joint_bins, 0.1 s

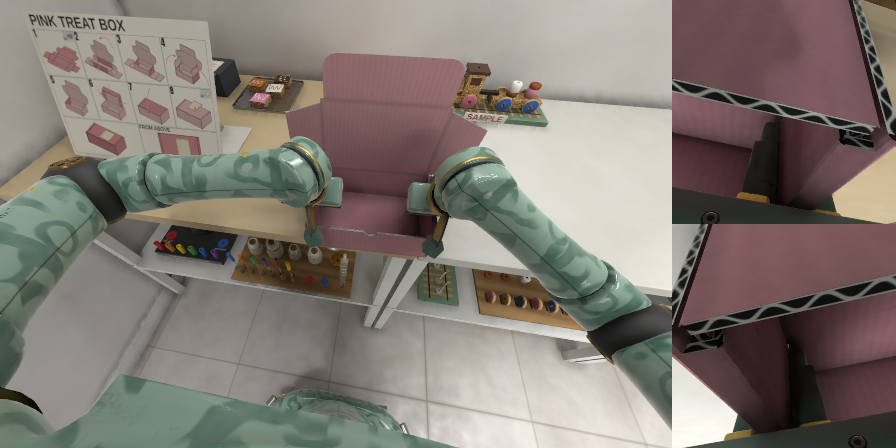R joints 59 27 -53 118 75 -128 103, 548 -117 805, 49 2 -87, -4 100 0, 10. L joints 81 33 -80 119 79 -116 122, 535 108 805, 50 2 -87, -5 100 0, 10. Torso joints 192. Base. Head 10 55. Camera 205 12 1212, 56 10 -82, 17 -99 0

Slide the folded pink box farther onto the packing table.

131 126 130 119 125 135 118 20 129 125 130 118 126 133 119 20 128 128 128 128 128 128
